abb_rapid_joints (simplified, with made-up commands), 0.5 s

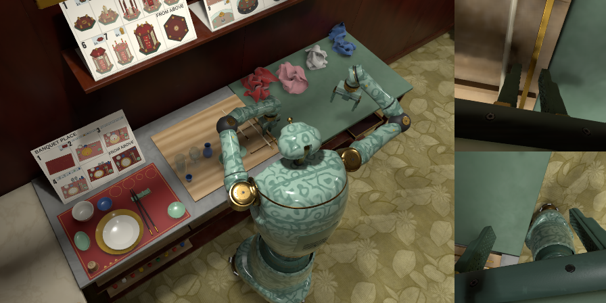R joints 134 80 -89 113 -137 151 -158, 413 -416 233, 2 0 -100, -76 -66 -1, 99. L joints 116 -5 -108 76 132 -89 116, 508 -81 46, -1 0 -100, 23 -97 0, 24. Torso joints 197. Base. Camera -455 572 1627, 49 -22 -84, -36 -93 3
T_ROB_R: MoveAbsJ [134.2,80.3,-89.4,112.5,-136.8,151.4,-158.2], v10, fine, tool0;
T_ROB_R: g_MoveTo 98.5;
T_ROB_L: MoveAbsJ [115.9,-5.1,-108.0,75.5,132.3,-89.0,116.3], v10, fine, tool0;
T_ROB_L: g_MoveTo 24.1;
Set_torso [196.8];
Set_base [0.0,0.0,0.0];

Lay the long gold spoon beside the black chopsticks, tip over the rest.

T_ROB_L: MoveAbsJ [114.6,-5.4,-108.5,75.1,130.7,-88.0,116.0], v30, fine, tool0;
